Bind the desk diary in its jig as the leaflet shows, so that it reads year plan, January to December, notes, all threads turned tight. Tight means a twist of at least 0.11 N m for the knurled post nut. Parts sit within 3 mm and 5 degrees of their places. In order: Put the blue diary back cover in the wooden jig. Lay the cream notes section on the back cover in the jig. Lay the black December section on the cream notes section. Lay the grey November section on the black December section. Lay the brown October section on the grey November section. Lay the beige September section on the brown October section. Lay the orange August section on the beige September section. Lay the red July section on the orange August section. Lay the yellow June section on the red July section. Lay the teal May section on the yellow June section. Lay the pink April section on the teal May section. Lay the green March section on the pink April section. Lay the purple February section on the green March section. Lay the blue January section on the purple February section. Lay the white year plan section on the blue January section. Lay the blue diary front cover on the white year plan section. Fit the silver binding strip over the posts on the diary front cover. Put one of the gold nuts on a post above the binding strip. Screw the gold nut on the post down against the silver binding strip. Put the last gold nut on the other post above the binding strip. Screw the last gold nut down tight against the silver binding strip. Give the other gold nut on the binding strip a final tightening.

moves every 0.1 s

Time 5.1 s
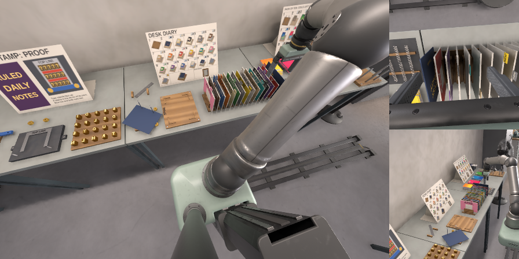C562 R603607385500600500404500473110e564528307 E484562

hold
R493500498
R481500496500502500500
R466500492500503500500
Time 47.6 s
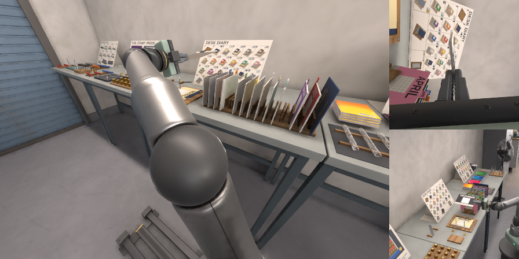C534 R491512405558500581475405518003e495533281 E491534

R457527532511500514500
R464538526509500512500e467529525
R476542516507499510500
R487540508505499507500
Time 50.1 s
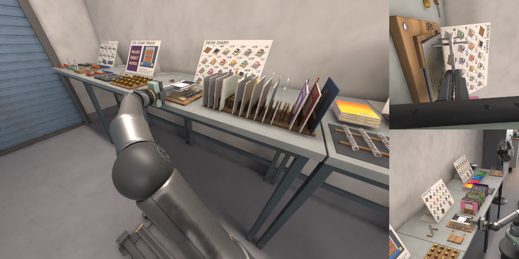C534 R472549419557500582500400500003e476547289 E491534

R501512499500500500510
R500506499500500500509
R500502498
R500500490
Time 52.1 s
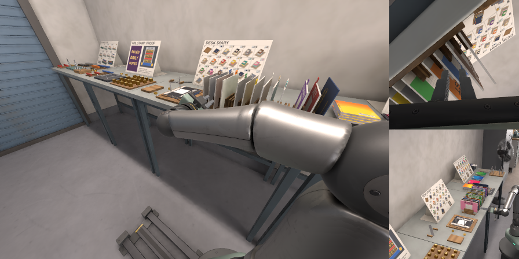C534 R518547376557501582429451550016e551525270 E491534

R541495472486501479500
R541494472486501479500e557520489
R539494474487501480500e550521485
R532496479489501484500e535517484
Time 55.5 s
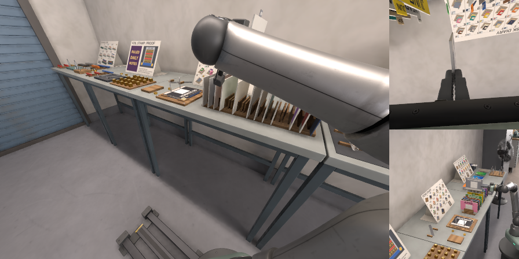C534 R540499371558501582419489558003e568530266 E491534

R455510531513500517500e450485512
R453512532514500519500e441486508
R454511531515499521500
R456510529515499522500
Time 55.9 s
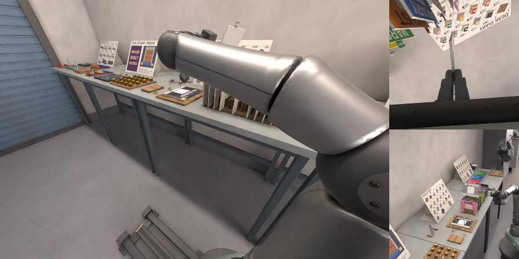C534 R520503385558501582427455552003e542524269 E491534

R458509526516500522500e411501491
R458509527516500522500
R459512531515500522500
R457511530516499522500
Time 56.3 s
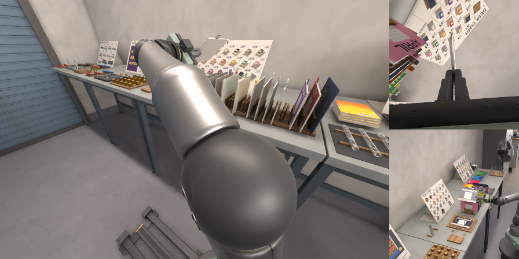C534 R501507397558501581448423538003e505528270 E491534

R458512531516499522500
R458514531516500522500
R457519531515500521500
R461529528514500519500
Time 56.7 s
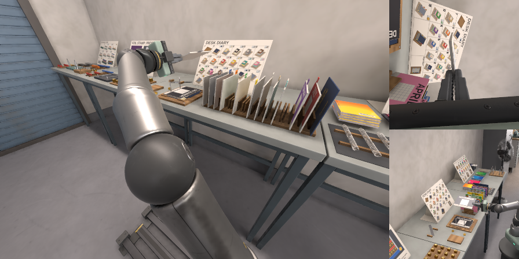C534 R482514411558501582477404517003e485539284 E491534

R467538524513500517500e471528520
R477543516510499514500e476521507
R488541508507499510500e483512497
R496531503504500505500
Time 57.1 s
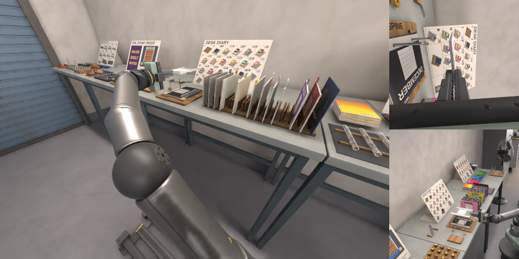C534 R472531418557500582499400501003e475548289 E491534

R498521501
R501511500
R500504499
R500501499
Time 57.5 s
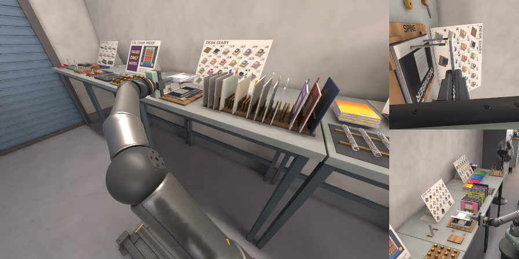C534 R472537419557500582500400500003e473549288 E491534

hold
hold
R500501501
R500503501
R500505500
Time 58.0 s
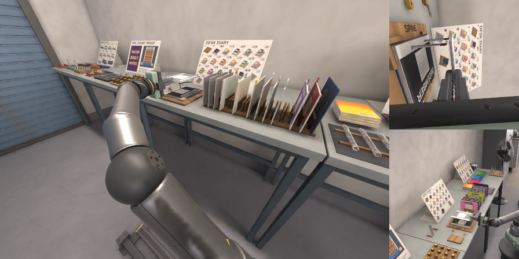C534 R472538419557500582500400500003e473549288 E491534

R499506500
R500507500
R500507500
R500504500
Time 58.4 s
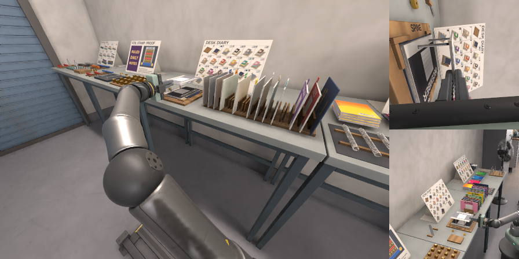C534 R472541419557500582500400500003e472550287 E491534

hold
hold
R500511500
R500521500
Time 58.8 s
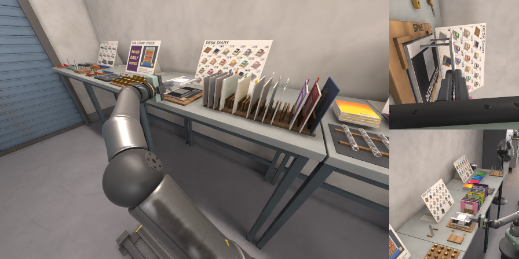C534 R472543419557500582500400500003e472550287 E491534

R500523500
R500519499500500500510
R500512500500500500509
hold
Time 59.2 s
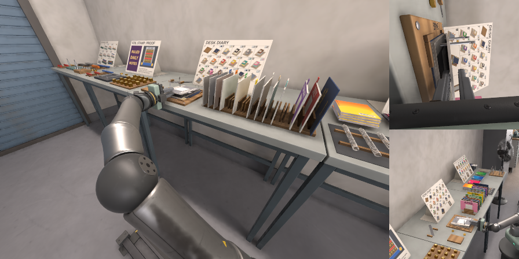C534 R471551419557500582500400500012e470551286 E491534

hold
R500500498
R500500489e498498489
R501499480e499494480
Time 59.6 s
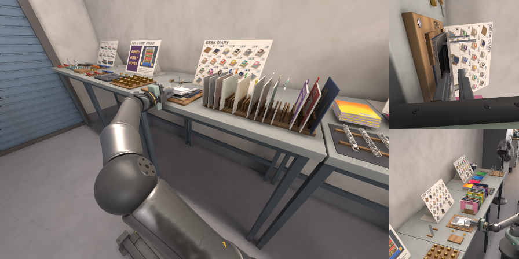C534 R472552417557500582500400500012e469551284 E491534

R502497474
R506495474499501499504
R508496480496501494500
R510498488492500489500
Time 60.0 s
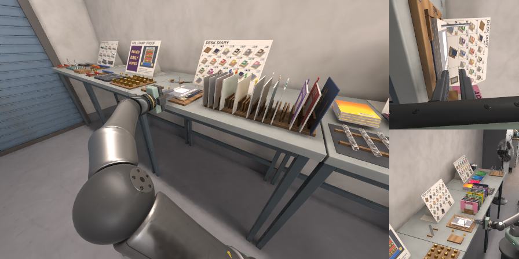C534 R473550407557500582498400502016e472546274 E491534

R516497488488500483500
R523496485485500478500
R525496483483500476500e522482483
R526497482483501476500
